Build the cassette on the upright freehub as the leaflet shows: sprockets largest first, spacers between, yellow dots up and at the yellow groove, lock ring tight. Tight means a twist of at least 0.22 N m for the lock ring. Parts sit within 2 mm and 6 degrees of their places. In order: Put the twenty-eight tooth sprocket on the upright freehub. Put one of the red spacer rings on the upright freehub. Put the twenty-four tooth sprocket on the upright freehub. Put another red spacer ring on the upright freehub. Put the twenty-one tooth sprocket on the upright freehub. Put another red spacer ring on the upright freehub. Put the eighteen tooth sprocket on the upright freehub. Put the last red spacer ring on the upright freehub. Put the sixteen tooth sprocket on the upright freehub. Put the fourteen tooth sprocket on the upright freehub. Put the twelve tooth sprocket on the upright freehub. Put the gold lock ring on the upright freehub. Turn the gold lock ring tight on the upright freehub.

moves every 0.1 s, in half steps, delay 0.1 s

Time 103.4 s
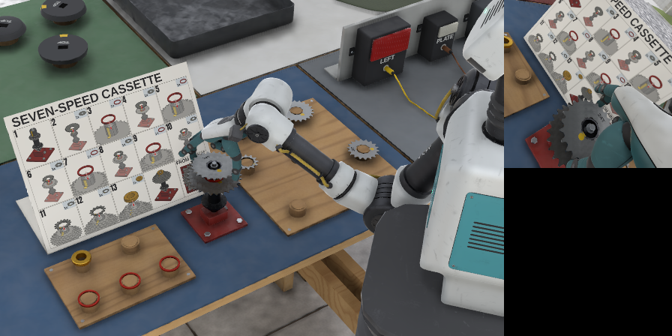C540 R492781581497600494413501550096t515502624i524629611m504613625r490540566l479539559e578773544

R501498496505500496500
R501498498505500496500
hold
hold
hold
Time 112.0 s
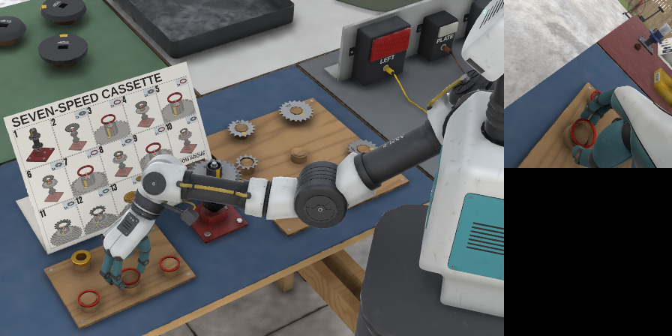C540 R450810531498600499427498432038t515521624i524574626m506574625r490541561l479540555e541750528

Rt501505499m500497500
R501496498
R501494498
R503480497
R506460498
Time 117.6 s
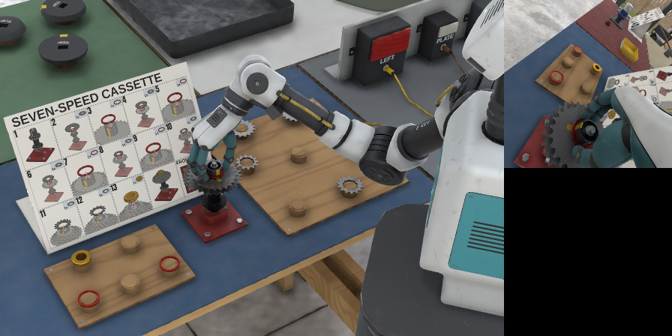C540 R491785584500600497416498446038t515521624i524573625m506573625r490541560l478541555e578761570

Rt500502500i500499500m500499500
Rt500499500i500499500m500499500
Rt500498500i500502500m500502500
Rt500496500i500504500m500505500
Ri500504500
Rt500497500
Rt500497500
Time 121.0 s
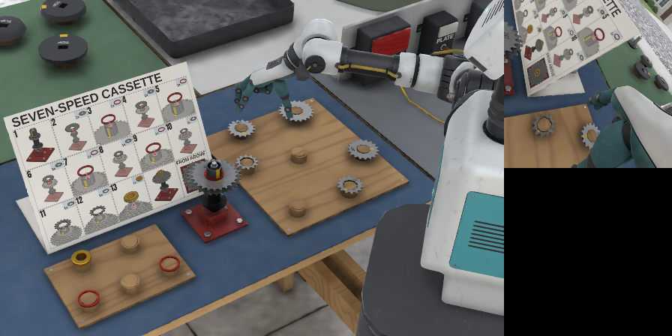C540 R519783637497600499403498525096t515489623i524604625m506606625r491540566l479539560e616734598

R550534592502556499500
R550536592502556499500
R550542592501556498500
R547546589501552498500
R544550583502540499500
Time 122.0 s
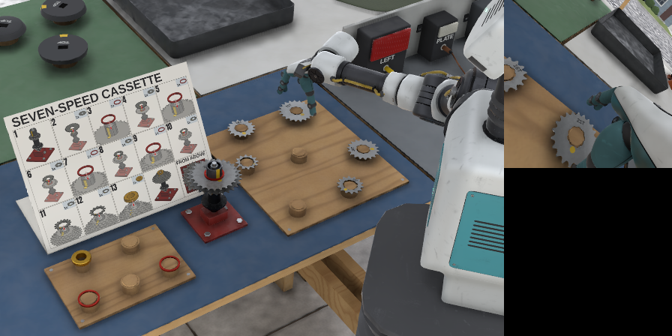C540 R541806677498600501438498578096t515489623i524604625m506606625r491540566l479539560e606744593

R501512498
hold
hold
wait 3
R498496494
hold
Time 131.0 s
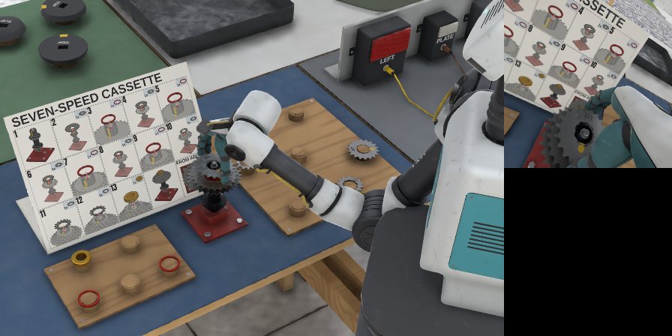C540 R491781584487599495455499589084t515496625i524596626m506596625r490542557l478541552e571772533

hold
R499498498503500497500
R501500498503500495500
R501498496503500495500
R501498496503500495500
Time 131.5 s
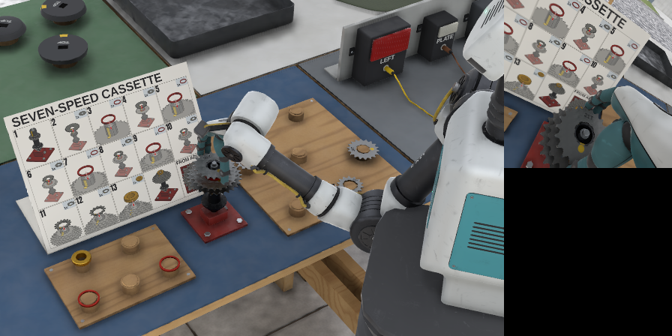C540 R491781584490599496455499589084t515497625i524596626m506595625r490542557l478541552e570771532

R499498498503500495500
hold
hold
R502496499499500502500
R504496499496500507500
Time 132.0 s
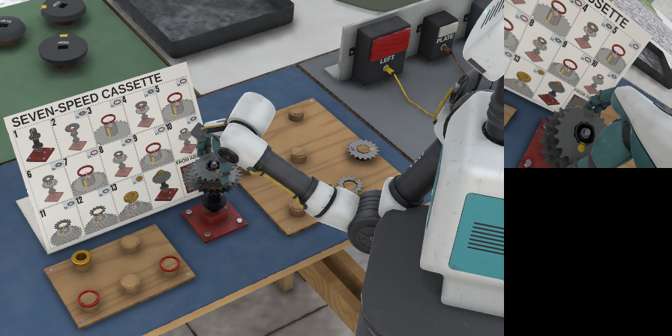C540 R490781584493600498455499589083t515497625i524596626m506594625r490542557l478541552e568771532

R504494499494500508500
R502494499494500508500
R502494499
R501494498t501506501i499496501m500499500
R501490498502500499500
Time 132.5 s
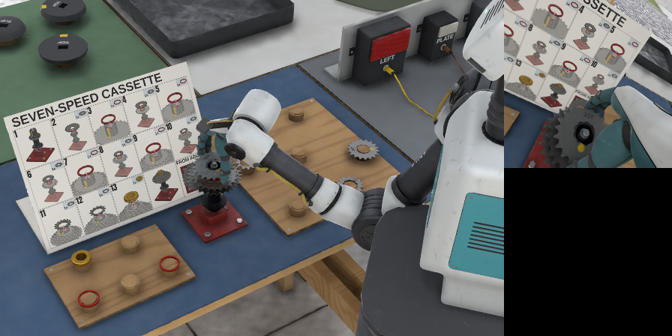C540 R491781584488599494455500589083t515497625i524596626m506594625r490542557l478541552e571772534

R501490498503500497500
R501494498506500492500
R504496499506500490500
R504498499505500495500
R502500499
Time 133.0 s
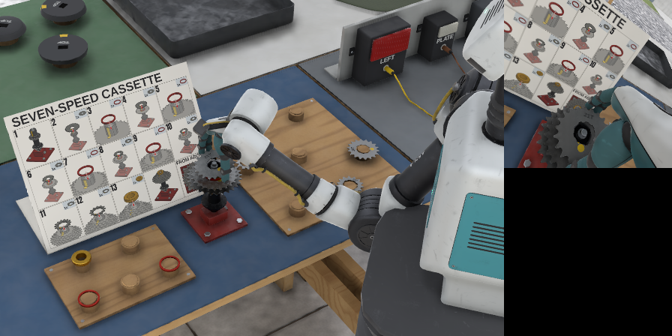C540 R491780584493600497455499589083t515497625i524596626m506594625r490542557l478541552e569771533

R501502498502500499500
hold
R501496496
R499494496
R499492496
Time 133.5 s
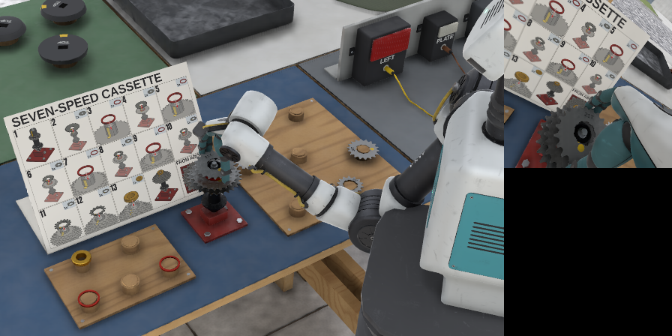C540 R491781584493600498455499589083t515497625i524596626m506594626r490542557l478541552e569771532

R499494496
hold
R499496496
Rt499506500
hold
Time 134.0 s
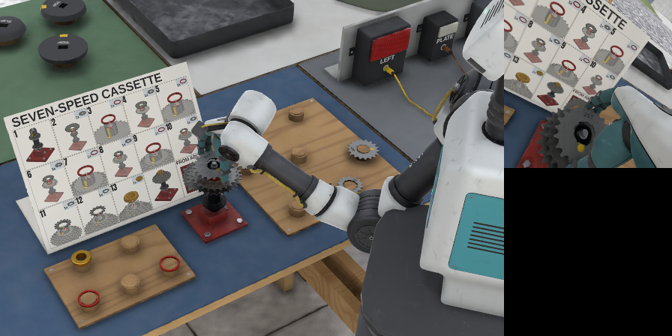C540 R491780584493600498455499589083t515497625i524596626m506594626r490542557l478541552e568771532

hold
R504494499
R506494500
R506498500
R504500499
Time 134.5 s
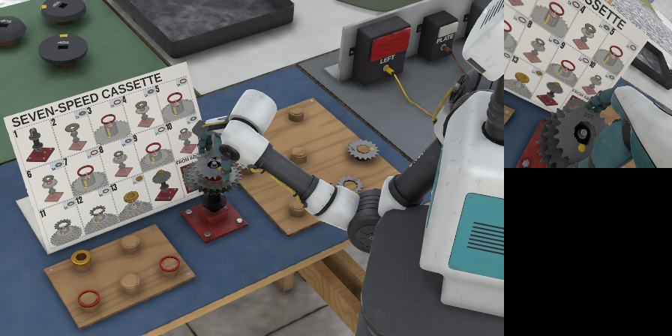C540 R491780584493600498455499589083t514497624i524596626m506594626r490542557l478541552e568771532

R501502498
hold
R501498496
R501494496
R498492494
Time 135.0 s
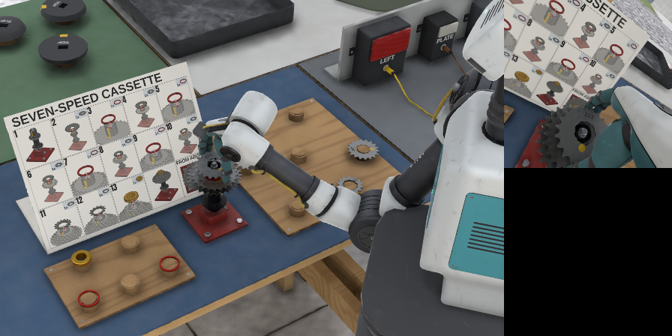C540 R491781584493600498455499589083t514497624i524596626m506594626r490542557l478541552e569771532

Rt501506501
hold
hold
R502494499
R504494499
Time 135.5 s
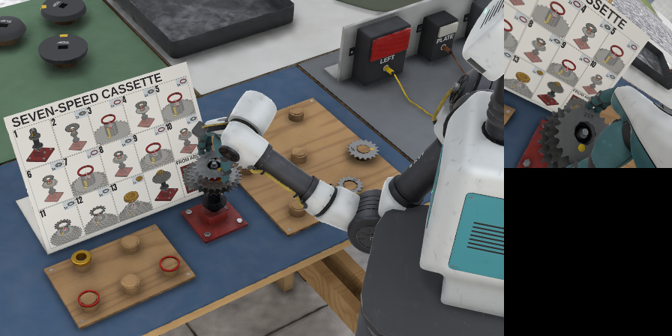C540 R491780584493600498455499589083t515497624i524596626m506594626r490542557l478541552e568771532

R504496499
R501500498
R501502498
hold
R501498496
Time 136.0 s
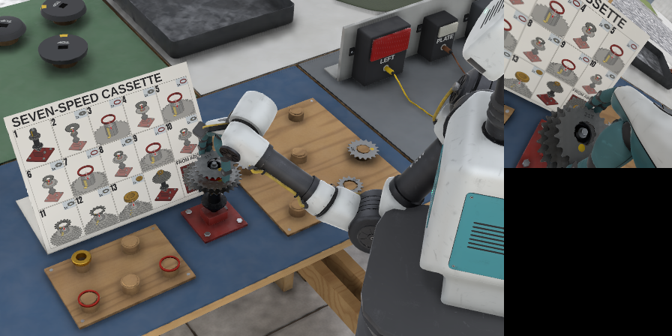C540 R491781584493600498455499589083t515497624i524596626m506594626r490542557l478541552e569771532

R499494496
R499492496
R499492496
R499494496
hold
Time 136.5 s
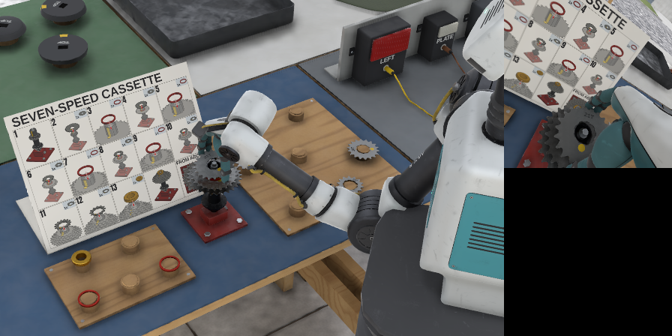C540 R491780584493600498455499589083t515497624i524596626m506594626r490542557l478541552e568771532

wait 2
R504496499
R504496501
R504498501
R504500499
hold
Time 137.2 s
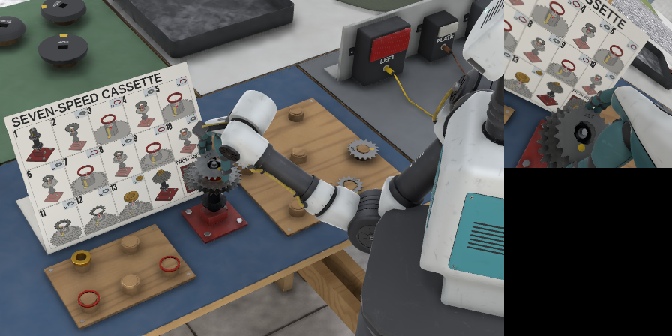C540 R491780584493600498455499589083t515497624i524596626m506594626r490542557l478541552e569771532

R501500496
R499498496
R499496496
R499492496
R499492496
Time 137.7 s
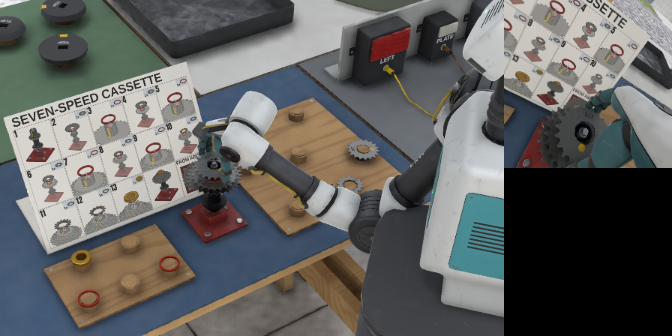C540 R491781584493600498455499589083t515497624i524596626m506594626r490542557l478541552e569771532

R499494496
hold
hold
hold
R502496499495500505500
R504498499493500510500
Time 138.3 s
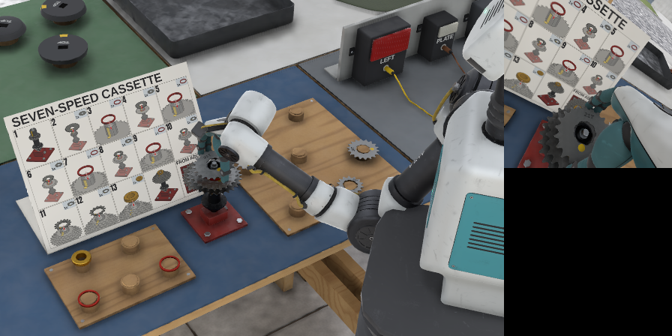C540 R491780584493600498455499589083t515497624i524596626m506594626r490542557l478541552e568771532

R504498499491500513500
R504498499491500513500
hold
R501496498497500505500
hold
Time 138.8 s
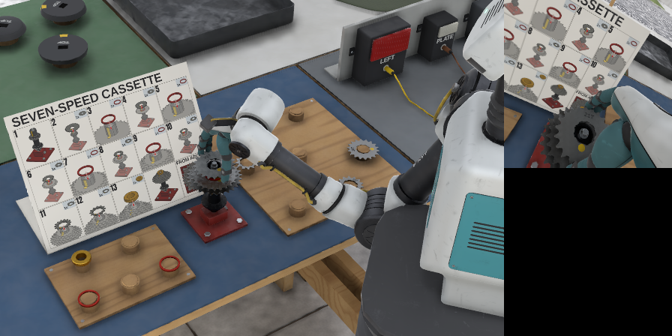C540 R491781584484598491455501589083t515497624i524596626m506594626r490542557l478541552e572772535

hold
hold
R501498498501498498500
R499498496
R499498496
R499498498
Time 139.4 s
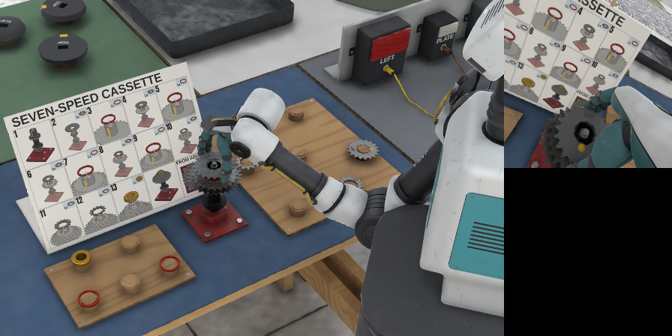C540 R491781584484598491454501589083t515497624i524596626m506594626r490542557l478541552e572772535

R501498498
R503498497
R503498497
R504498499
hold
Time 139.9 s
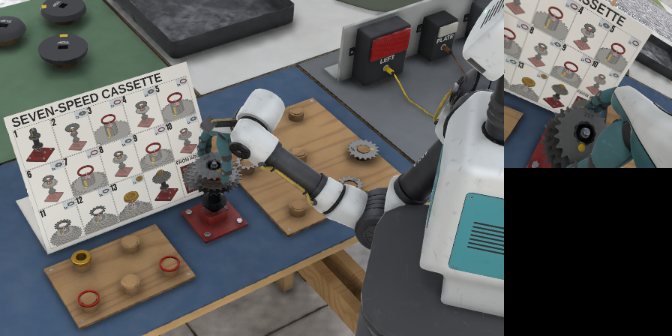C540 R491781584484598491454501589083t515497624i524596626m506594626r490542557l478541552e573772535

hold
R501498498499500502500
hold
R502498499497500505500
R504498499497500505500
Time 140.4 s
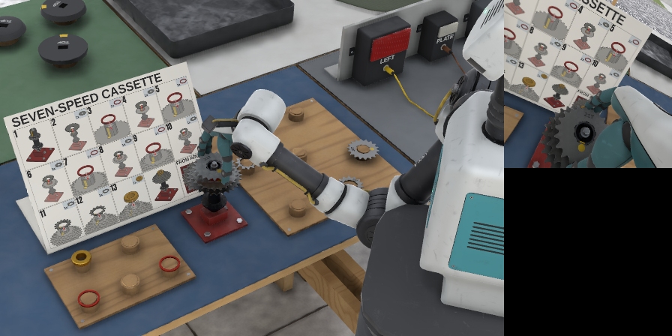C540 R491782584484598490454501589083t515497624i524596626m506594626r490542557l478541552e573773535

R503498497497500505500
R501498498497500505500
hold
hold
hold
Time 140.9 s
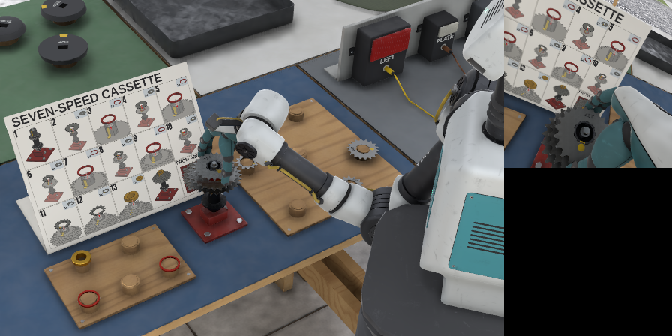C540 R491782584480597488454501589083t515497624i524596626m506594626r490542557l478541552e576773537

R501502498499500504500
R501506498498500507500
R501508498497500505500
R499504498
hold
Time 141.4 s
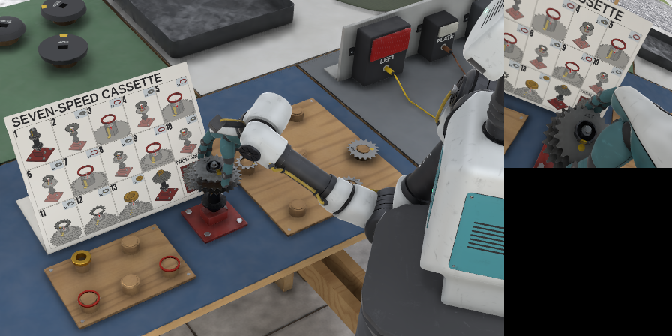C540 R491784584477596487454501589083t515497624i524596626m506594625r490542557l478541552e578774537

hold
R501498498
hold
hold
Rt500506501i500496500
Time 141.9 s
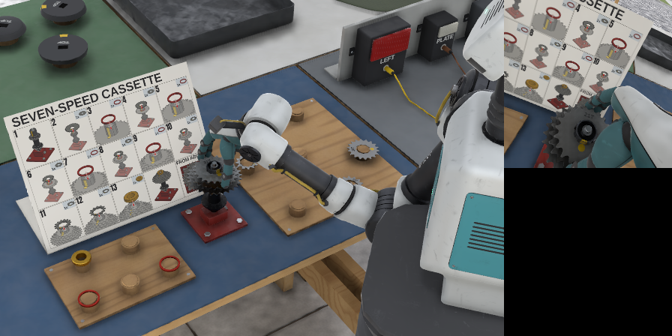C540 R491784584477596487454501589083t515497624i524596626m506594625r490542557l478541552e578774537

Rt500503501i500498500m500499500
Rt500499500i500501500m500501500
Rt500498500i500503501m500503500
Rt500496500i500503501m500505500
Rt500496500i500502500
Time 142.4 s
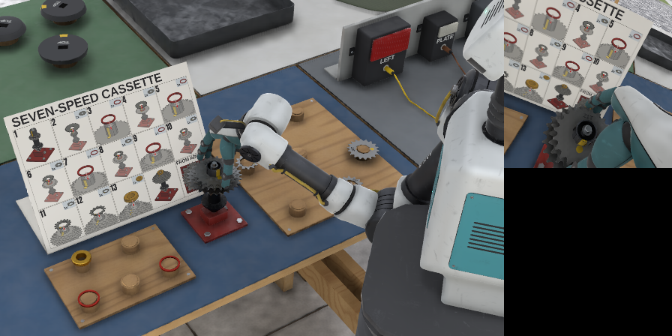C540 R491784584477596487454501589087t515495625i524600626m506596625r490542557l478541552e578774537

Ri500499500
R499488498i500501500m500503500r500499502l500500502
R499474498i500502499r500497503l500499504
R501458498r500499506l500499503
R501450498
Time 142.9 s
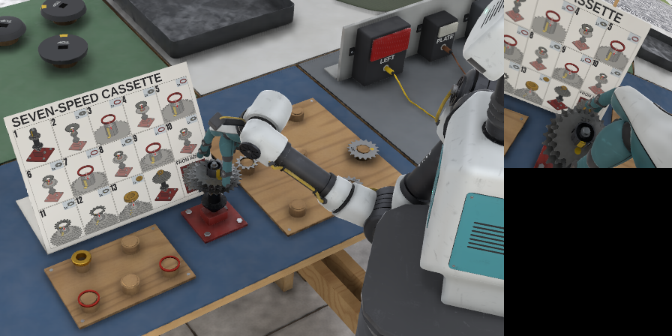C540 R491781584477596487454501589092t515492624i524598627m506601625r490540560l478540555e577774537

R501456498i500504499r500500503l500500502
R499466498r500500502
R501480498r500500502
R501488498i500502499r500500502l500500502
hold
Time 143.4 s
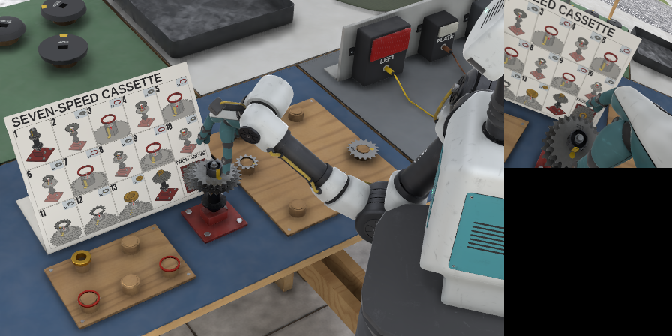C540 R491773584477596487454501589094t515492624i524601626m506601625r490540565l478540557e573772539

Rl501499502
hold
R498496494t500507500i500499499m500493500
R490498480500498500500t500512500i500495499m500488500
R482500464500492500500t500511500m500488500
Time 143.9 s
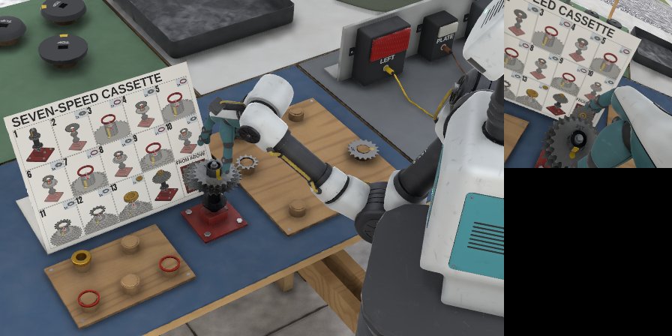C540 R491773583477596487454501589084t515497625i523595627m506597625r490540566l479539560e573772539

R476502451503476497500t500510500i501497498m500488500
R472504445505460495500t500504500i501494499m500495500
R471508448505448495500t500503500i500491500m500495500
R474510451507444496500t500503500i500496500
R475512455507442496500i500496500m500498500
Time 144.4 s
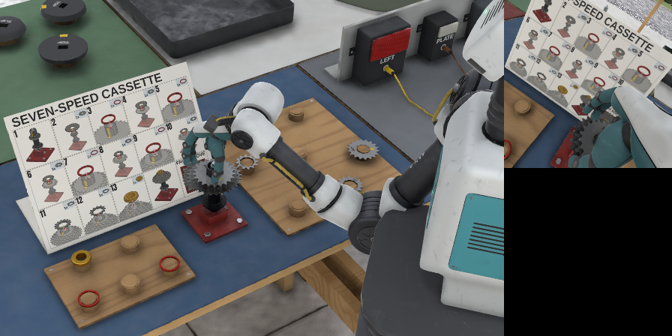C540 R484775572485597484430501572061t515508625i524585626m506583626r490540566l479539560e569771531

R477514455507442496500t500499500i500501500
R477518455508440498500t501504500i500497500m500497500l500500499
R477520455508442498500t500499500i500501500m500500499l500499500
R478522456508442500500t500505499i500498499m500498499l500500499
R480524458508442500500t500501500m500502500l500500501
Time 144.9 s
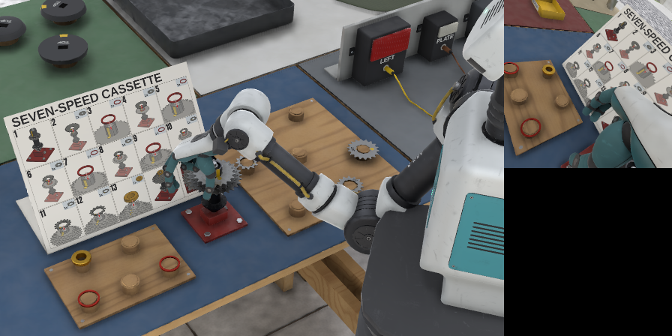C540 R479780561496599486404500529057t515511625i524583626m506581625r490540566l479539559e567770531

R480528458509442502500i500499500
R481530460509442502500t500499500
R483534461507440502500t500499500
R484534465507440502500
R487534466507442504500
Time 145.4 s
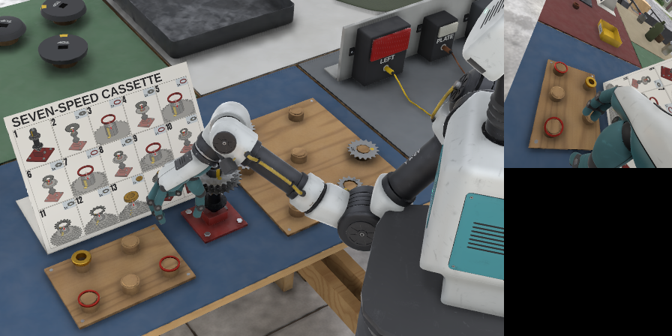C540 R474789552501600492403499477056t515512624i524582625m506583625r490540566l479539560e563768531

R487538468508444506500
R488542470506446507500
R489546474505450505500
R492552477503464503500
R493552481503480503500
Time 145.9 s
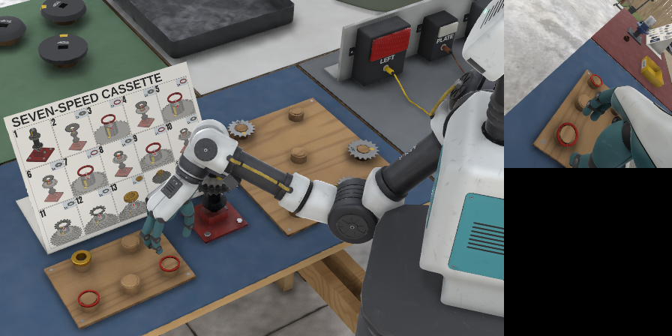C540 R470800545500600498423499436056t515511625i524582626m506583625r490540566l479539560e559765533

R498542486501492502500
R500526494
R501510498
hold
R501498498
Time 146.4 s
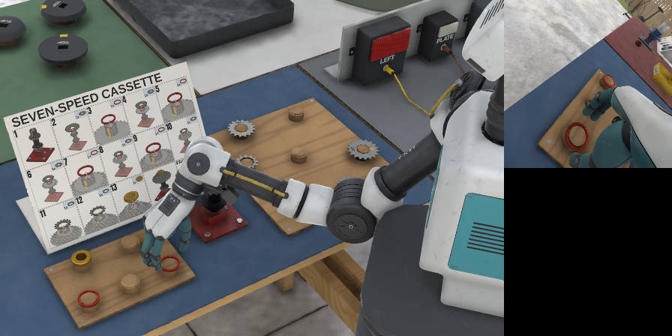C540 R469808543499600498427498432056t515511625i524582626m506583625r490540566l479539560e558765533

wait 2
R501502498
R501508498502500501500
R501514498
R501516498
R501516498
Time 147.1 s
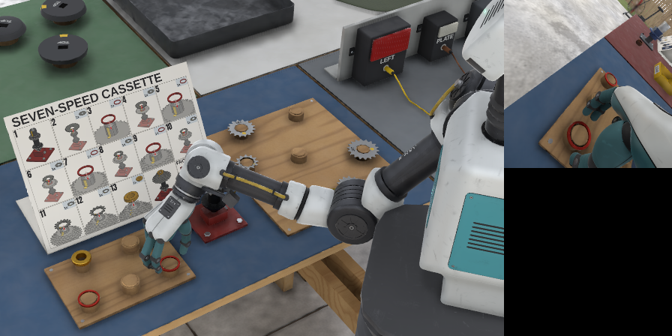C540 R469810543498600499427498432056t515511625i524582626m506583625r490540566l479539560e558765532

R501512498
hold
hold
hold
R501498498t500507500i500493500m500493500
Rt500512500i500488500m500488500
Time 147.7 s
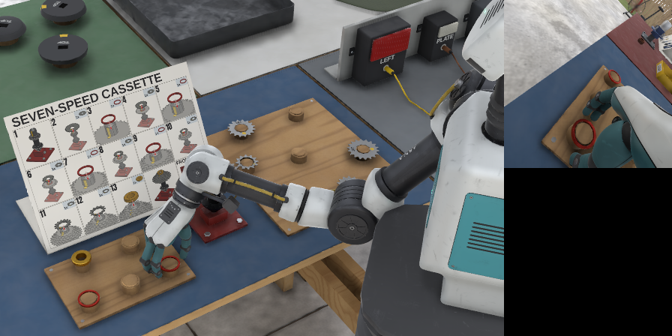C540 R469813543498600499427498432056t515511625i524582626m506583625r490540566l479539560e559765532

Rt500502500i500499500m500499500l500500499
Rt500505499i500498499m500498499r500500498l500500498
Rt500501500i500497500m500498500r499500500l501500500
Rt500505500i500494500m500495500r500500499l501500499
Rt500504500r500501498l500501498
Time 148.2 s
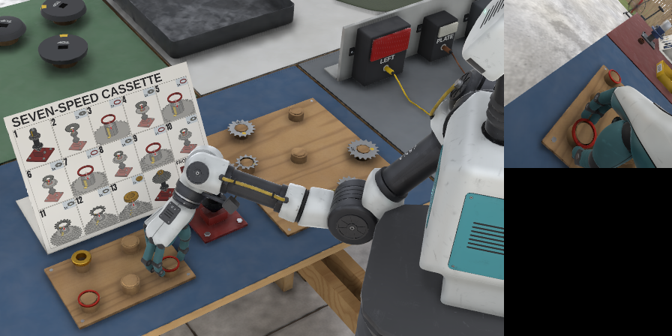C540 R469813543498600499427498432040t515520624i524574625m506575625r490540565l479539559e559765532

Rt501506499m500497499r500500497l500500497
R501496498i499497499m500497499r500500497l500500498
R501492498r500501497l500501498
R501488498t500505499r500501498
R501480498l500501499
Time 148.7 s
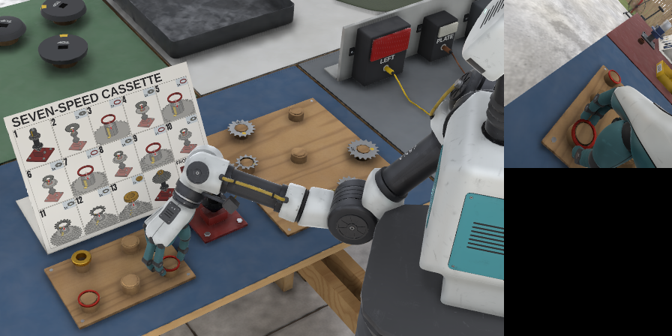C540 R469813543498600499427498432037t515520624i524572625m506573625r490540561l478540556e559765532

R502476499
hold
R502492499
R501496498
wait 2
R501486498
